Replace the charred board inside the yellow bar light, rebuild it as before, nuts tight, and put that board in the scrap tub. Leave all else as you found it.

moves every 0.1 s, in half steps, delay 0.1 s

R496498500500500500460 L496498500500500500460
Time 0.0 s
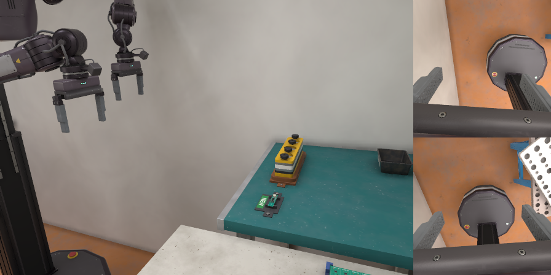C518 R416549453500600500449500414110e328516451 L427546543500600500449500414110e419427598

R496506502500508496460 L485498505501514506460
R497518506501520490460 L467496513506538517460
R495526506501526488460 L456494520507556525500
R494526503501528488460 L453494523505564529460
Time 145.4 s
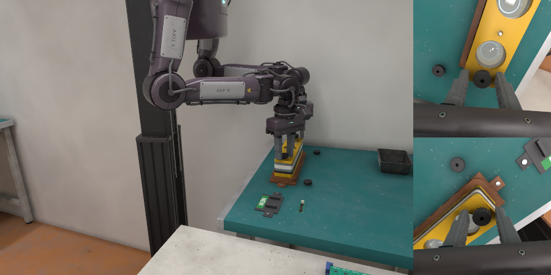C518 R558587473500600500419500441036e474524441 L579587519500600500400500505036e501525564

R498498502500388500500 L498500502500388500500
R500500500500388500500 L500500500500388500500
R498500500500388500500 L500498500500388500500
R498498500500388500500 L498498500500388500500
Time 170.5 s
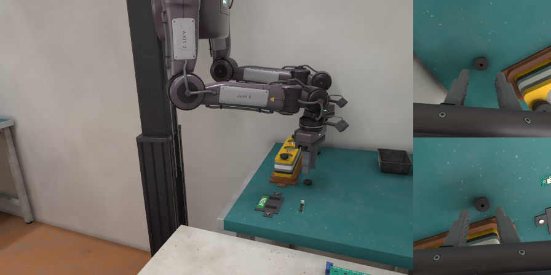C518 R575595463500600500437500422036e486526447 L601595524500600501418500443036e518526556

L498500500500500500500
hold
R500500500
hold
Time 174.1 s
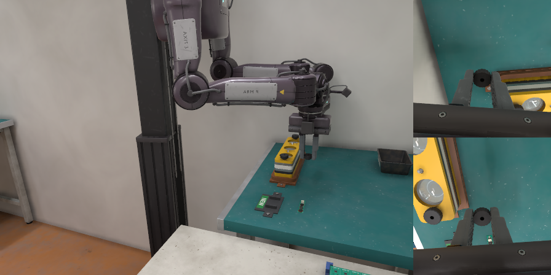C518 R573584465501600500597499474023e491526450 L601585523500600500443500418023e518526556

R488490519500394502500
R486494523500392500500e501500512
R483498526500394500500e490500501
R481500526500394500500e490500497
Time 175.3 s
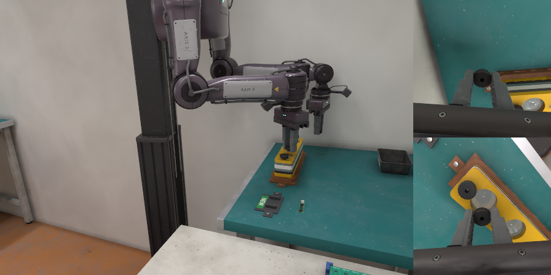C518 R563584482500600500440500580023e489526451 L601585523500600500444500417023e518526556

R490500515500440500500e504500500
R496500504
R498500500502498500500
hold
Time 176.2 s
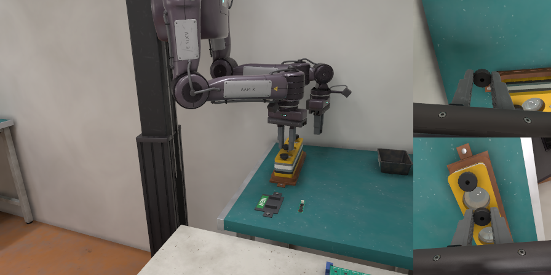C518 R563584485500600500421500561023e490526451 L601585523500600500444500417023e518526556

R511502513
R502508504
hold
L496498500
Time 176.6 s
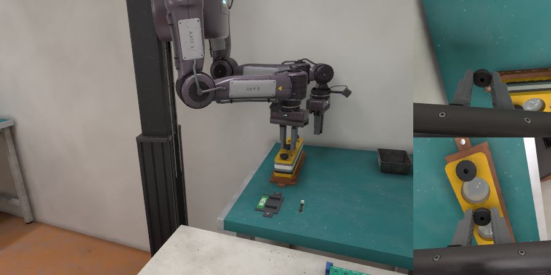C518 R565585487500600500421500561023e493526450 L602585523500600500444500417023e518526556

hold
hold
R498506502
R498512502
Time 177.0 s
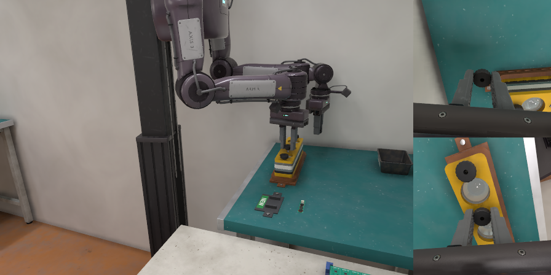C518 R564586487500600500421500561023e493526449 L601585524500600500444500417023e518526556

hold
hold
R498500500
hold
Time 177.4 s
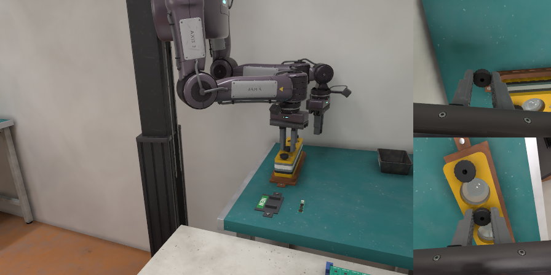C518 R565587487500600500421500561022e494526448 L601585523500600500444500417023e518526556

R498500500500508500500
R498500500500548500500
R498500500500590500500
R498500500500610500500
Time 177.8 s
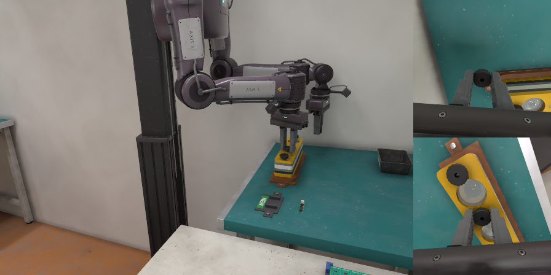C518 R565587487500600500447500585022e491526448 L601585524500600500444500417023e518526556

R498500500500614500500
R498500498500612500500
R498500498500612500500
R498500498500612500500
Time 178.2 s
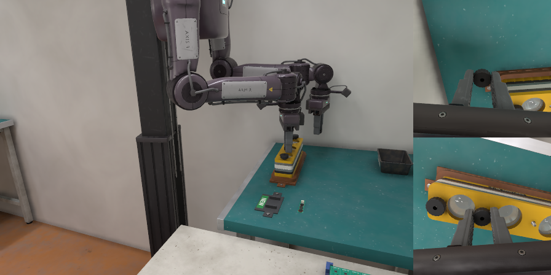C518 R565587487500600500532500595022e487526446 L601585524500600500444500417023e518526556

R498500500500612500500
R498500500500612500500
R498500498500612500500
R498500498500612500500
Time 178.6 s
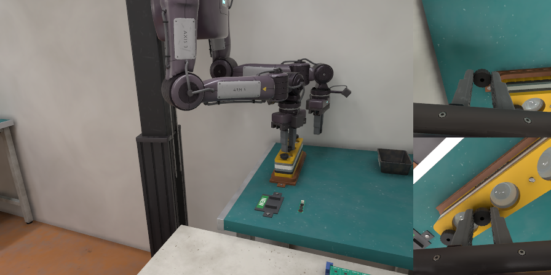C518 R565587487500600500593500536022e485526445 L601585524500600500444500417023e518526556

R496500498500612500500
R496500498500612500500
R496500498500612500500
R496500498500612500500
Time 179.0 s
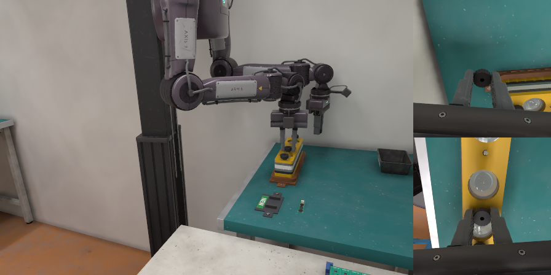C518 R565587487500600500593500462022e484526445 L601586524500600500444500417023e518526556

R496500498500612500500
R496500500500612500500
R496500500500612500500
R496500500500612500500e520502516
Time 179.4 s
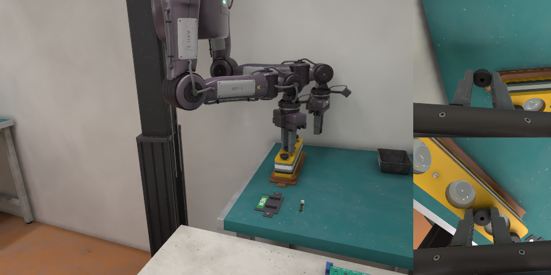C518 R565587487500600500520500402022e486526445 L601585524500600500444500417023e518526556

R496500500500612500500
R496500500500612500500
R496500500500612500500
R496500500500614500500
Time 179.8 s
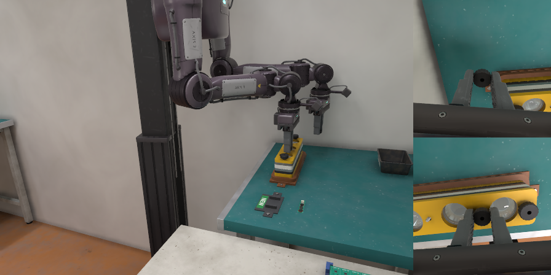C518 R565587487500600500438500422022e491526449 L601586524500600500444500417023e518526556

R496500500502612500500e514498522
R496500500500612500500e505500513
R498500500500612500500e501500506
R498500500500612500500e500500504
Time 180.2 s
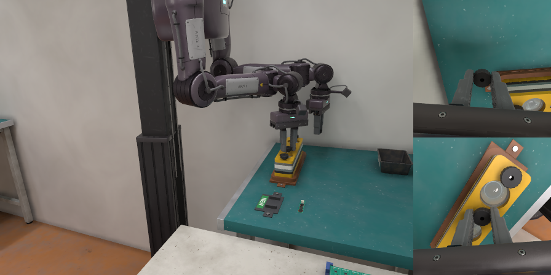C518 R565587487500600500400500498022e493526451 L601585524500600500444500417023e518526556

R498500500500612500500e500500504
R498500500500612500500e500500504
R498500500500612500500e500502502
R498500500500612500500e500502504
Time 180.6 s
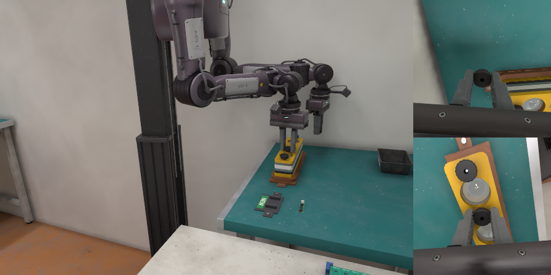C518 R565587487500600500434500575022e492526451 L601586524500600500444500417023e518526556

R498500500500604500514e500500504
R498500500500564500500
R498500500500522500500
hold
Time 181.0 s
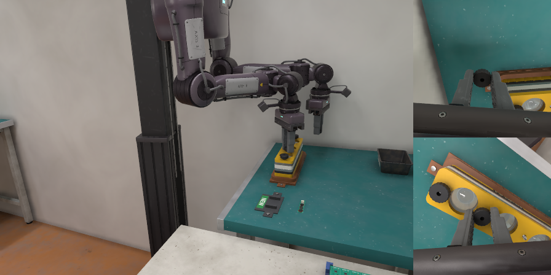C518 R564587487500600500479500598022e493526452 L601585524500600500444500417023e518526556

hold
hold
R498498500500490500500
R498498500500450500500
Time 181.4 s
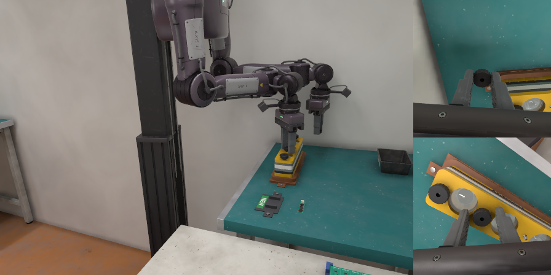C518 R564587487500600500476500597036e492526451 L601585524500600500444500417023e518526556

R500498498500408498500
R498500498500390498500
R496500500500388500500
R498498500500388500500
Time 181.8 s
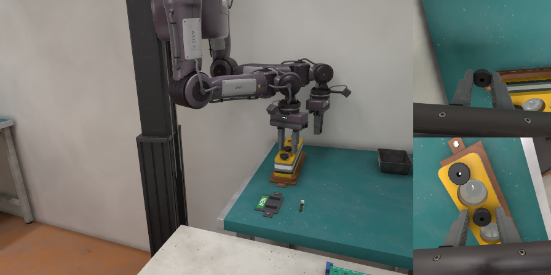C518 R564587487500600500414500552036e489526447 L601585524500600500444500417023e518526556

R498498500502388500500
R498498500502388500500
R498498500500390500500
R498500500500388500500
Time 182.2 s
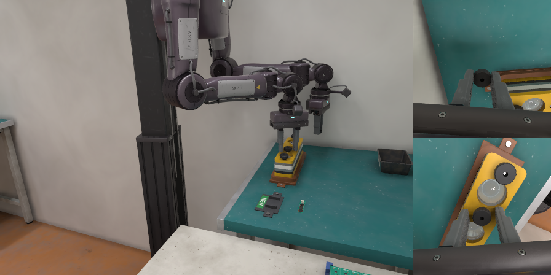C518 R564587487500600500405500468036e486526445 L601585524500600500444500417023e518526556

R498500500500388500500
R498498500500388500500
R498498500500388500500
R498500500502388500500
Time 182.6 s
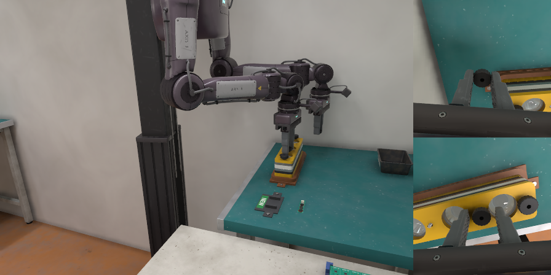C518 R564587487500600499464500407036e485526444 L601585524500600500444500417023e518526556

R498500500502390500500
R498498500500388500500
R498498500500388500500
R500500500500388500500
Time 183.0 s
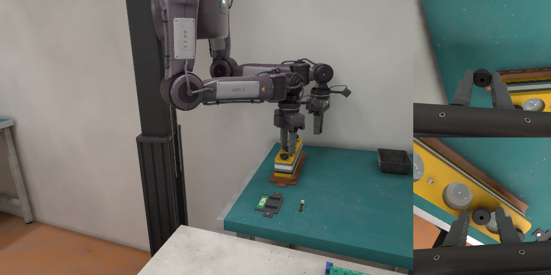C518 R564587487500600500548500412036e485526445 L601585523500600500444500417023e518526556

R500500500500388500500
R498498500500388500500
R498498500500388500500e525502511
R498498502500388500500
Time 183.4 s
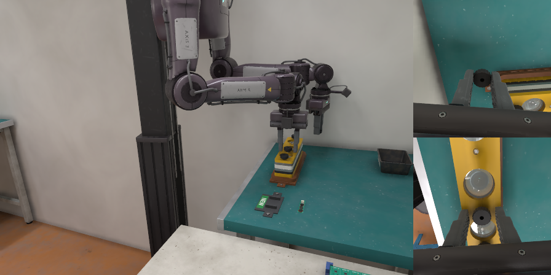C518 R565587487500600500598500481036e489526446 L601585523500600500444500417023e518526556

R498498500500388500500
R498500500500388500500
R498500500500388500500e524498504
R498498500500390500500e512500505
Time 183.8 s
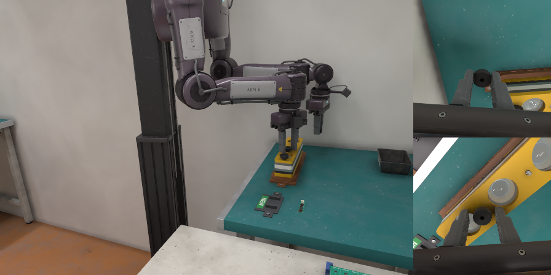C518 R565587487500600500578500563036e494526447 L601585524500600500444500417023e518526556

R498498500500388500500e506500505
R496500500500388500500e502500502
R498500500500388500500e502498500
R498500500500388500500e500498500
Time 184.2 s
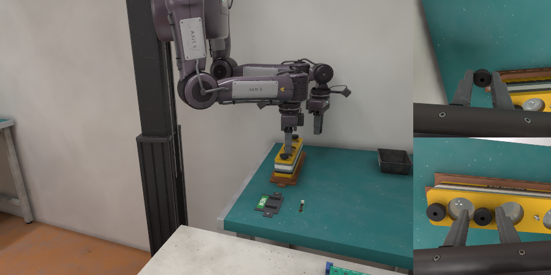C518 R565587487500600500503500600036e494526448 L601585524500600500444500417023e518526556

R498498500500388500500e502500500
R498498500500386500500e504500500
R498498500500394500479e506500501
R498500500500436500500
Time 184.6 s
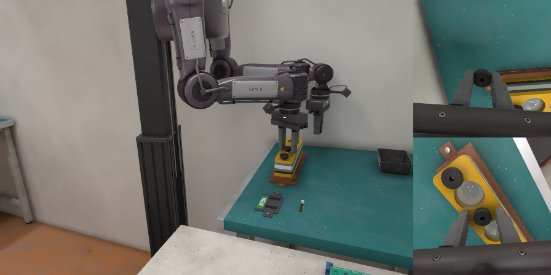C518 R564587487500600500427500568036e495526448 L601585524500600500444500417023e518526556

R498500500500478500500
hold
hold
hold
R498498500500502500492
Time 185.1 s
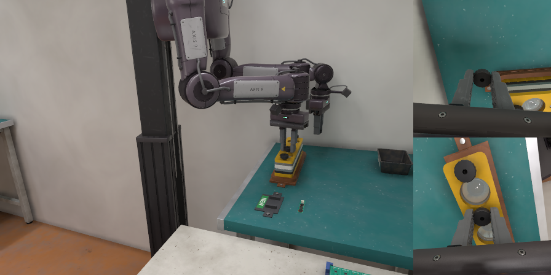C518 R565587487500600500420500560022e495526448 L601585524500600500444500417023e518526556

hold
hold
R498498500500548500500
R498498500500596500500
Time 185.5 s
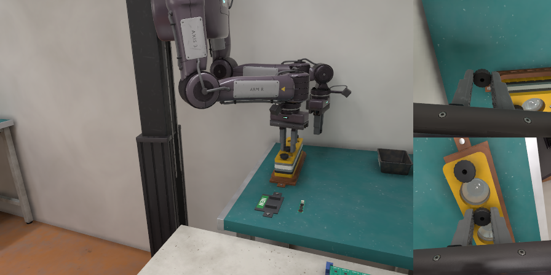C518 R565587487500600500431500572022e494526448 L601585523500600500444500417023e518526556

R496498500500610500500
R498498500500614500500
R498498500500614500500
R498498500500614500500
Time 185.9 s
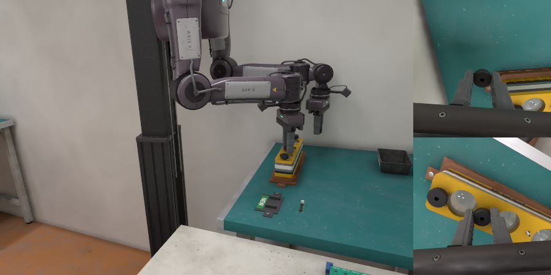C518 R565587487500600500511500599022e489526447 L601585524500600500444500417023e518526556

R498498500500612500500
R498498500500612500500
R496498500500612500500
R496498500500612500500
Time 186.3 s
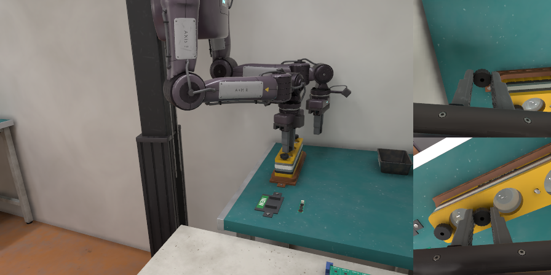C518 R565587487500600500576500564022e486526446 L601585524500600500444500417023e518526556

R496498500500612500500
R496498500500612500500
R496498500500612500500
R496498500500612502500
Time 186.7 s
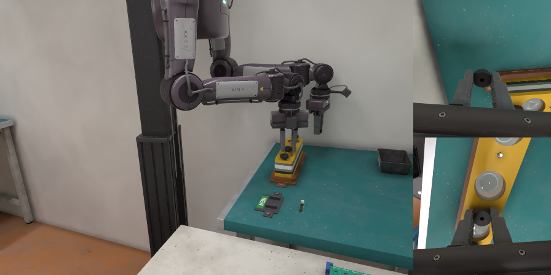C518 R565587487501600500596499472022e484526444 L601585524500600500444500417023e518526556

R496498498500612502500
R496498500500612500500
R496498500500612500500
R496498500500612502500
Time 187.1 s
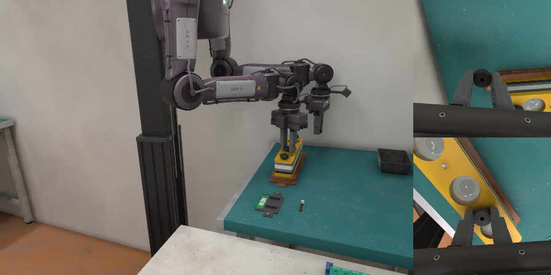C518 R565587487501600500541500409022e485526445 L601585524500600500444500417023e518526556

R496498500500612502500e522502516
R496498500500612500500
R496498500500612500500
R498500500500612502500
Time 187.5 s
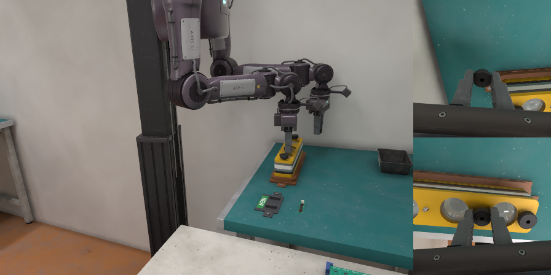C518 R565587487501600500456500410022e489526448 L601586524500600500444500417023e518526556

R498498500500612500500
R496498500500612500500
R498498500500612500500e511500513
R496498500500612500500e504500504
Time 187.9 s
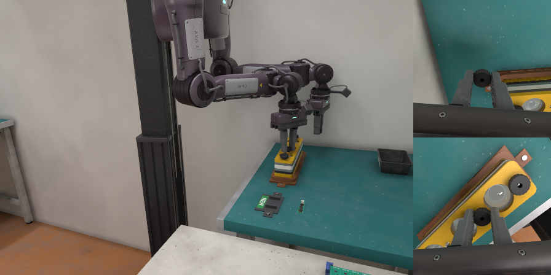C518 R565587487500600500403500476022e492526451 L601586524500600500444500417023e518526556

R496498500500612500500e502500502
R498498500500612500500e502502500
R498498500500612500500e502502500
R498498500500612500500e500500500
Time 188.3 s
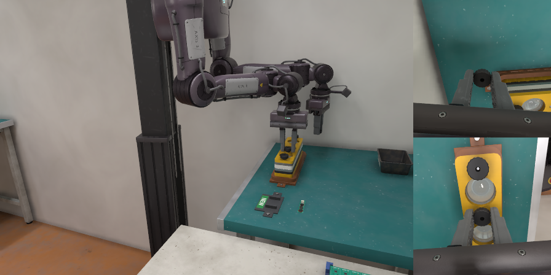C518 R565587487500600500419500559022e492526452 L601586524500600500444500417023e518526556

R498498500500614500500e500500502
R498498500500606500514e504500504
R498498500500564500500
R498498500500522500500
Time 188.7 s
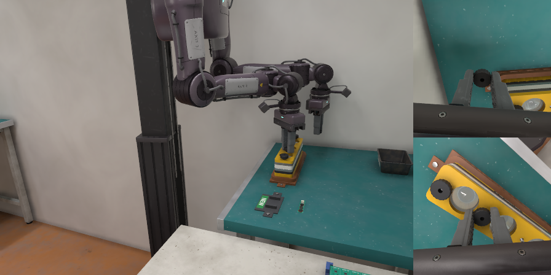C518 R564587487500600500477500597022e492526452 L601586524500600500444500417023e518526556

hold
hold
hold
R498500498500490500500
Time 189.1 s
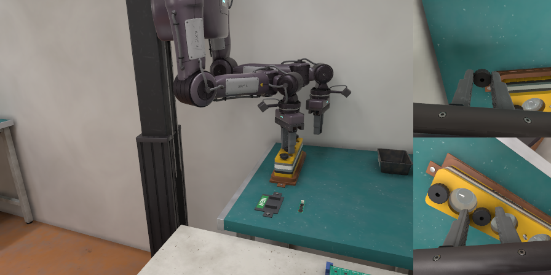C518 R564587487500600500479500598036e493526452 L601585524500600500444500417023e518526556

R498500498500450500500
R498498500500410500500
R498498500500392500500
R496500498500388500500
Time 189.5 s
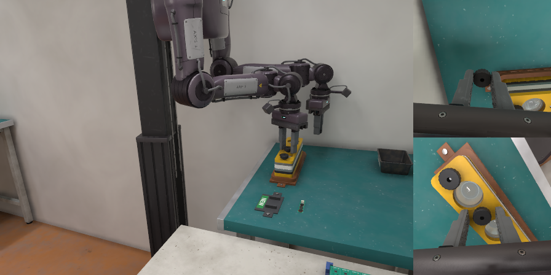C518 R565587487500600499428500569036e490526449 L601585524500600500444500417023e518526556

R498498500502388500500
R498498500502388500500
R498498500502388500500
R498500500500388498500
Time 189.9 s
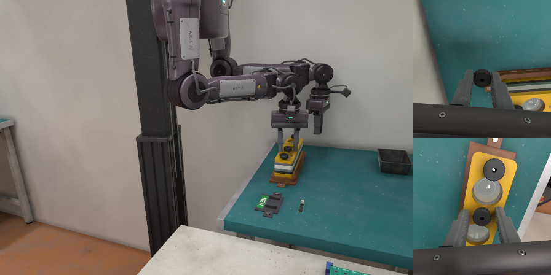C518 R565587487499600500401499489036e487526446 L601585524500600500444500417023e518526556

R498500500500388498500
R498498500500388500500
R498498500500388500500
R498498500500388500500
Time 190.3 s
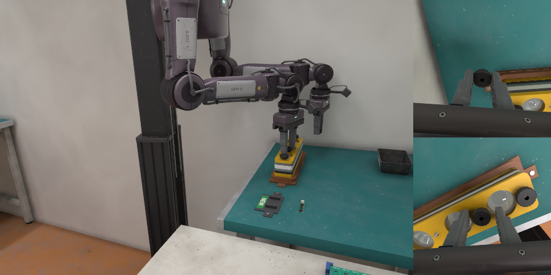C518 R564587487500600500445500417036e485526444 L601585523500600500444500417023e518526556

R498500500500390502500
R498500500500388502500
R498498500502388500500
R498498500502388500500
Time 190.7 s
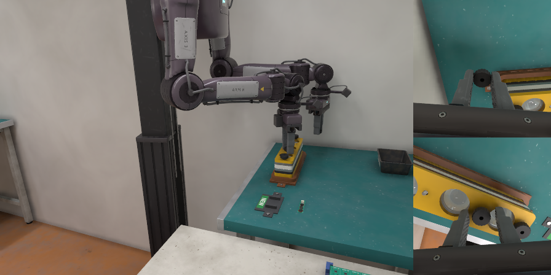C518 R564587487500600500528500404036e485526445 L601585524500600500444500417023e518526556

R498498502500388500500
R500498502500388500500
R498500500500388500500
R498500498500388500500
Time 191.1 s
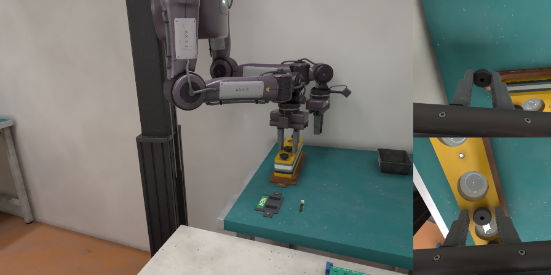C518 R565587487500600500592500460036e487526446 L601585524500600500444500417023e518526556

R498498500500388500500
R498498500500388500500
R498500500500388500500e535500508
R498500500500388500500
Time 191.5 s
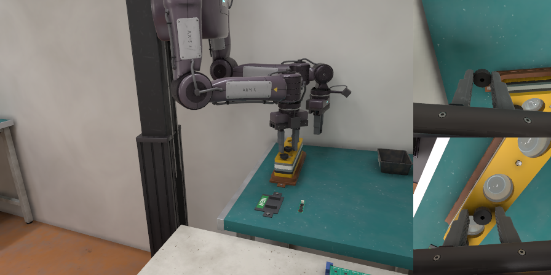C518 R564587487500600500590500544036e493526447 L601585524500600500444500417023e518526556

R498498500500388500500e516500506
R498498502500388500500e501500506
R496500502500388500500e502498502
R498500500500388500500e502498500
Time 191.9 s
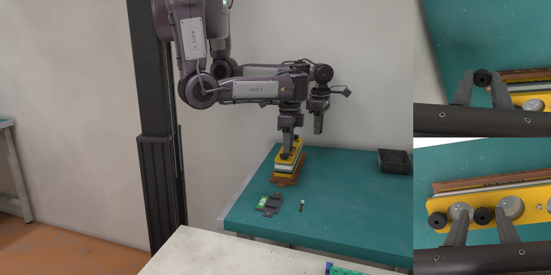C518 R564587487500600500524500597036e494526447 L601585524500600500444500417023e518526556

R498500500500388500500e502500502
R498498500500388500500e502500502
R498498500500386500500e502498500
R498498500500394500479e506498501
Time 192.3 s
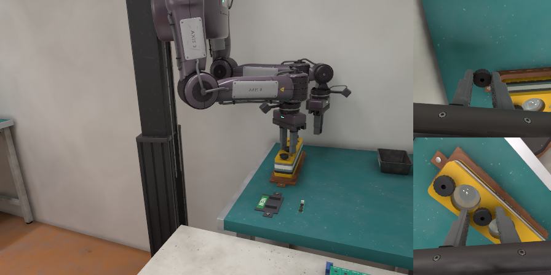C518 R565587487500600500441500581036e494526447 L601585524500600500444500417023e518526556

R498500500500436500500
R498500500500480500500
hold
R498498500500500500500
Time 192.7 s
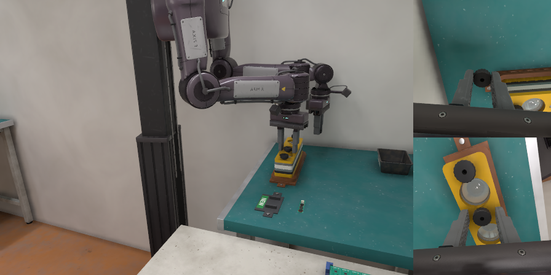C518 R564587487500600500421500561036e495526447 L601585524500600500444500417023e518526556

R498498500
hold
hold
hold
